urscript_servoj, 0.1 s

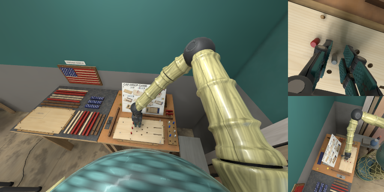R joints 109 -6 39 110 -86 -35 102, 530 134 899, 0 0 -100, 6 -100 0, 26. Torso joints 835. Base. Camera 131 13 1685, 69 11 -72, 16 -99 0
servoj([1.8980, -0.1031, 0.6840, 1.9219, -1.4982, -0.6079, 1.7727])
rq_move(197)
set_torso([0.835])
set_base([0.000, 0.000, 0.0000])

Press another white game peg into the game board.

servoj([1.9449, -0.0634, 0.7042, 1.9619, -1.4646, -0.6247, 1.7374])
set_torso([0.833])
